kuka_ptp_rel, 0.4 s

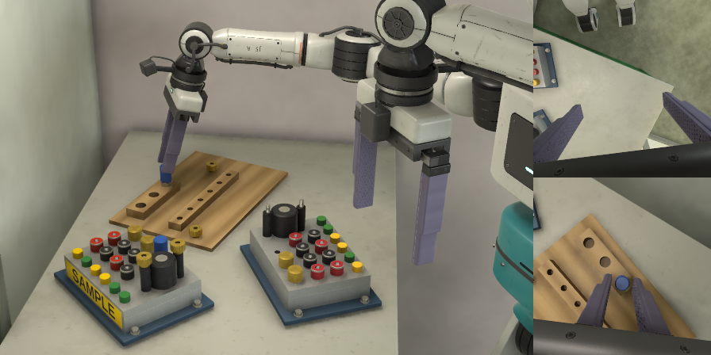R joints 80 73 -73 46 -92 79 -19, 484 -697 78, 26 -4 -96, -15 -99 0, 34. L joints 139 13 -111 75 -43 97 -125, 437 57 343, 0 0 -100, 0 100 0, 128. Torso joints 322. Base. Camera 946 826 894, -36 -80 -47, -91 40 1

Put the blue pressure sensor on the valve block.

R: PTP_REL {A1 -1.81, A2 0.02, A3 -0.19, A4 0.04, A5 0.98, A6 -1.74, A7 -0.10}
